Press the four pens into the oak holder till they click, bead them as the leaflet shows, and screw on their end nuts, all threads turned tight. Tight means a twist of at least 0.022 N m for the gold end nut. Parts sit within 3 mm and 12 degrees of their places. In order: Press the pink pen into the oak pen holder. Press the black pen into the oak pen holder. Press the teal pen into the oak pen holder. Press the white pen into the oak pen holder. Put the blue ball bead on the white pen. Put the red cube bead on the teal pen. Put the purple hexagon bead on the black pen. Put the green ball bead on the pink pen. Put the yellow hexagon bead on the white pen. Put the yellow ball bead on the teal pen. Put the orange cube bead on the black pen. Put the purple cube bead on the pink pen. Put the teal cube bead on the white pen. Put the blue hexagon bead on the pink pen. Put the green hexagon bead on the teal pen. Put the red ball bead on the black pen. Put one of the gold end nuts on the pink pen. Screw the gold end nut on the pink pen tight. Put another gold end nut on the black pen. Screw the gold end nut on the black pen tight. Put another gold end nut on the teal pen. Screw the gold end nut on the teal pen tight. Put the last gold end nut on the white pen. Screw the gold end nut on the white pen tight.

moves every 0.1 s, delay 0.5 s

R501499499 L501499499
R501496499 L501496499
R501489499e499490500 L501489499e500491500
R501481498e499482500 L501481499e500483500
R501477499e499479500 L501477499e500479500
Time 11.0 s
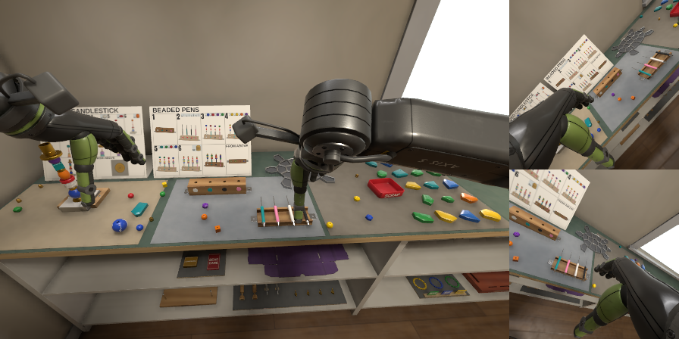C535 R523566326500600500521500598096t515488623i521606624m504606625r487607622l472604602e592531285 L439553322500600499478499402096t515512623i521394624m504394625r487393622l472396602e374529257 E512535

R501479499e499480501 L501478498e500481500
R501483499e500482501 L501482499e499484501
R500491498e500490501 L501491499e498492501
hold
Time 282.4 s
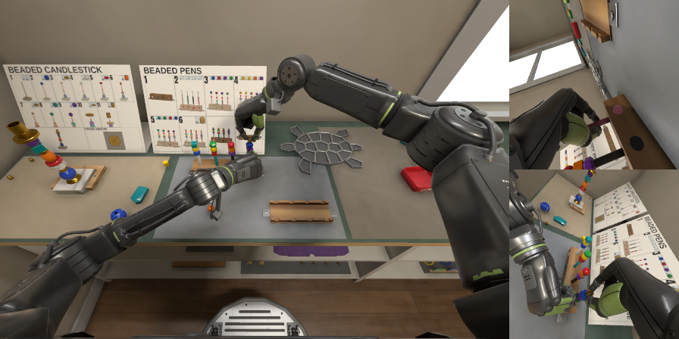C550 R496596364500600499406500535001t515536624i516559625m507544568r490542560l479540554e578553311 L497621361501539592400501501000t512463624i516444625m507455563r490457556l478458551e409605278 E500550

R500501500 L500506500
hold
Rt502505499
hold
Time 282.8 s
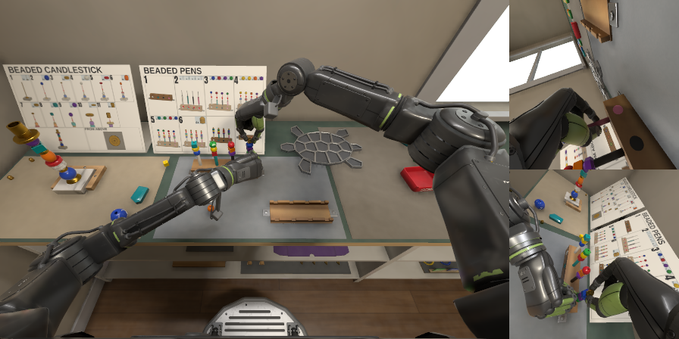C550 R497597364500600500408500539001t515536624i516559625m507544568r490542560l479540554e579553310 L497621361501539592400501501000t512463624i516444625m507455563r490457556l478458551e409605278 E500550

R500501499500502500500i501494499m500500499r500500499
R500501499500509499500t501507499l500500499
R501501500500516499500t501508498i501493498m500501498r500500498
R501501499501519500500t501509497i501492498m500501498r500501498l500501498
R501501499501519500500m500500497r500501498
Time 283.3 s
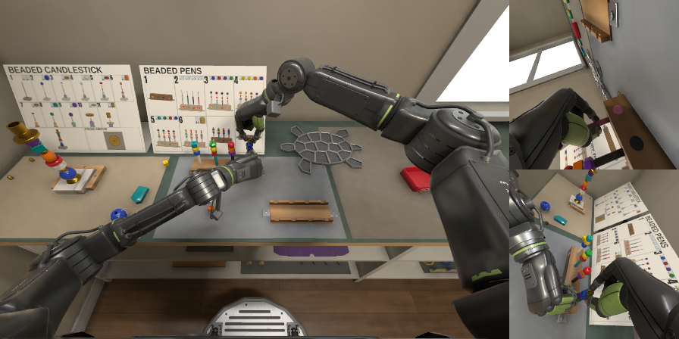C550 R496597364500600499406500534001t515536624i516559625m507544568r490542560l479540554e578554311 L497621361501539592400501501000t512463624i516444625m507455563r490457556l478458551e409605278 E500550

R501501499500519500500m500500497r499501498l500501498
R501501499500520500500
R501501499500520500500e499492500
R501501499500519500500
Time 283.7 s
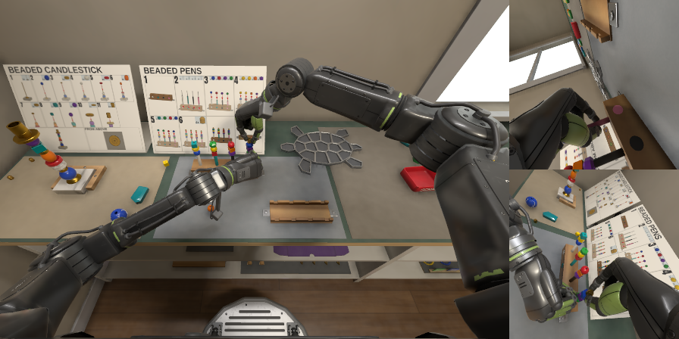C550 R496597364500600500413500549001t516536625i516558625m507544566r490542559l479540554e579553310 L497621361501539592400501501000t512463624i516444625m507455563r490457556l478458551e409605278 E500550

R500501499500519500500
R500501499500518500500
R500501499500511500500
hold
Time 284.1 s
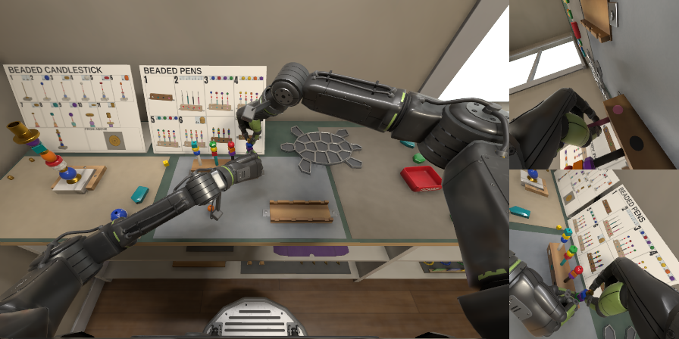C550 R497597364500600500431500572000t516536624i516558626m507545563r490543557l478541551e581550310 L497621361501539592400501501000t512463624i516444625m507455563r490457556l478458551e409605278 E500550

hold
R501499500
hold
hold
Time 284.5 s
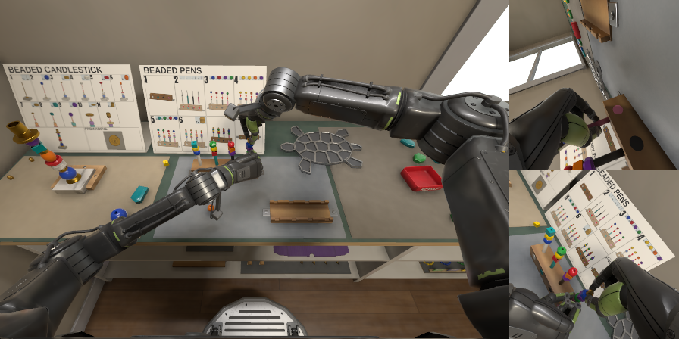C550 R497597364500600500452500588001t515536624i516558626m507545563r489543557l478541551e579547311 L497621361501539592400501501000t512463624i516444625m507455563r490457556l478458551e409605279 E500550

hold
hold
hold
hold
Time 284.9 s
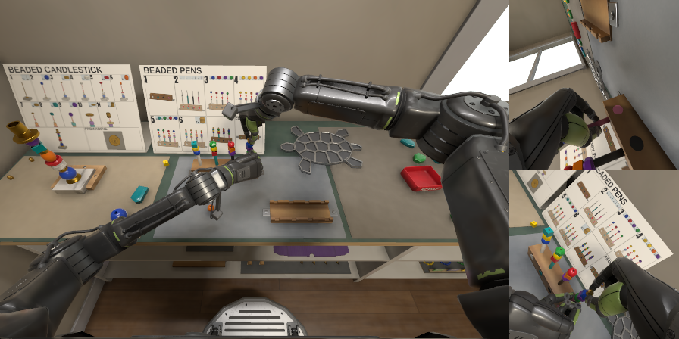C550 R497597364500600500453500588001t516536624i516558626m507545563r489543557l478541551e579547311 L497621361501539592400501501000t512463624i516444625m507455563r490457556l478458551e409605279 E500550

hold
Rt501508498r500500499
Rt500503499i500497499
Rt500499500i500501500r500500501
Rt500498500i500503500r500500501
Rt500496500i499505500
Rt500496500
Ri499504500m500500501l500500501
Ri500502500m500498504r500500502l501498503
Rm500499507r501497504l501498505
R501499499500495500500m500500505r500497504l500499504
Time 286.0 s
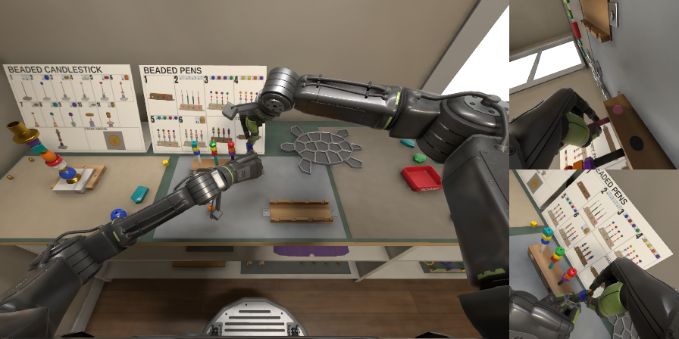C550 R497597364500600500453500588003t515534624i516560626m507545563r490543557l478541551e579547311 L497621361501539592400501501000t512463624i516444625m507455563r490457556l478458551e409605279 E500550

R500500499500487500500t500499500m500500503r500499502l500500502
R500501499500483500500m499500502r500500502l500500502 Lt504471487i506528485
R501500499500483500500m499500502r500500502
R501499499500483500500m500500502
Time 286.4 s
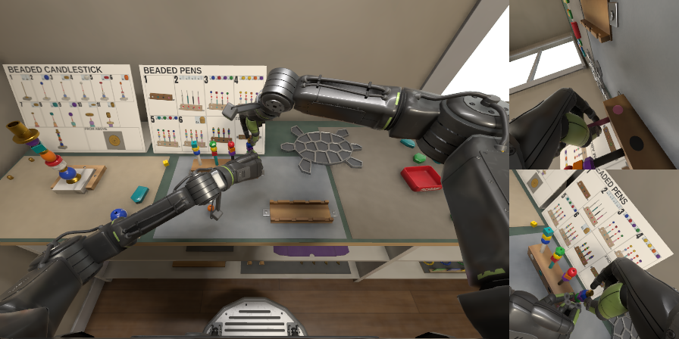C550 R497597364500600500453500588009t515530624i515564626m507544564r490543558l478541552e579547311 L497621361501539592400501501000t512463624i516444625m507455563r490457556l478458551e409605278 E500550

R501499500500483500500i500499500m500500502r500500502l500500502
R502499498500487501500m500500502r500500502
R504498495500494500500m500500502r500500502
R507498496500498500500m500500502r500500502l501500501
